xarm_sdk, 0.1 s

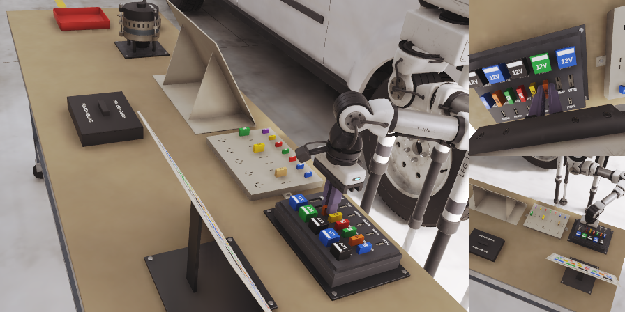R 623 223 52, 0 0 -100, 0 -100 0, 8. Base. Camera 1222 896 687, -40 -75 -52, -90 42 9
arm.set_servo_cartesian([623.0, 222.9, 51.7, 180.0, 0.0, 0.0])
arm.set_gripper_position(61)
base.move(0.0, 0.0, 0.0)

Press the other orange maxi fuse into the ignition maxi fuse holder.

arm.set_servo_cartesian([623.1, 222.9, 39.7, 179.9, 0.3, -0.1])
arm.set_gripper_position(0)
